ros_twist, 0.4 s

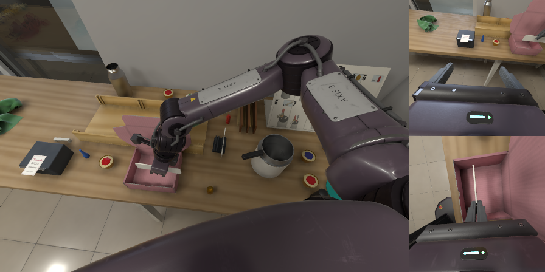R 423 50 975, 15 31 -94, 90 -44 0, 3. L 257 557 1090, 80 -34 -50, -40 -92 -1, 110. Base. Head -18 56. Camera 122 -18 1569, 53 -18 -83, -31 -95 0

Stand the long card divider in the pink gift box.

right_twist: {linear: {x: 0.057, y: 0.060, z: -0.009}, angular: {x: -0.01, y: 0.01, z: 0.12}}
right_gripper: {position: 0.004}
left_twist: {linear: {x: 0.000, y: 0.000, z: 0.000}, angular: {x: 0.00, y: 0.00, z: 0.00}}
left_gripper: {position: 0.110}
cmd_vel: {linear: {x: 0.000, y: 0.000}, angular: {z: 0.000}}
head: {pan: 0.00, tilt: 0.00}
